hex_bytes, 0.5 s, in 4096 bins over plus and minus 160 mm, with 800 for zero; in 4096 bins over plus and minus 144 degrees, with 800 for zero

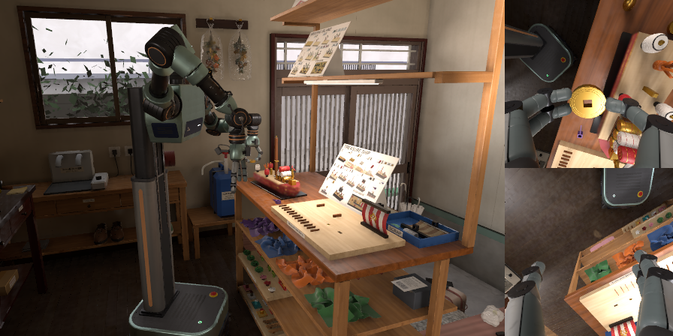R -55 350 1213, 0 100 0, 18 0 98, 126, tips 0 -75 146, 12 74 147, -12 74 147. L -9 429 1913, -4 100 -4, 81 6 59, 42, tips 0 30 129, 12 -30 131, -12 -30 131. Base. Camera 593, 0 24 97, 100 1 0

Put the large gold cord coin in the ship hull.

7FC7FE8038008008000008008008008008008008008008007D393F7C67F77DF834C8B800800800800800800800800800800800800
